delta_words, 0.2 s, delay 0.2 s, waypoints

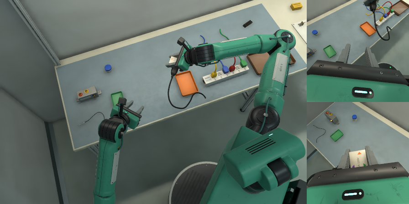R 44 1006 665, -65 69 31, 36 -7 93, 39. L -108 966 416, 35 61 71, 87 7 -49, 41. Camera 1315, -3 91 41, 100 4 0

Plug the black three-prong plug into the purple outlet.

R right 76 down 34 away 31 tipnear 4 ccw 5 close 10 L down 1 away 1 tipaway 0
